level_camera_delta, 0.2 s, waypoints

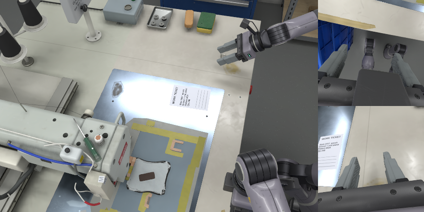R 177 867 775, -82 56 11, 13 0 99, 50. L 147 763 215, 0 100 0, 28 0 96, 94. Camera 936, -5 84 54, 100 7 0

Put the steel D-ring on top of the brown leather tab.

R524513540500501500500 L500500500
